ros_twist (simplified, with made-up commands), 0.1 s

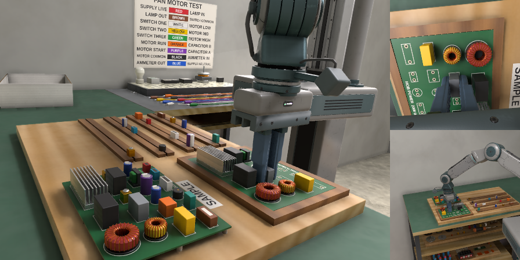R 499 465 44, 0 -1 -100, 99 13 0, 12. Camera 784 785 216, -45 -86 -26, -89 45 6

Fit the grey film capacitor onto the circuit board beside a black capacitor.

twist: {linear: {x: 0.002, y: -0.001, z: 0.030}, angular: {x: 0.08, y: 0.02, z: 0.00}}
gripper: {position: 0.027}
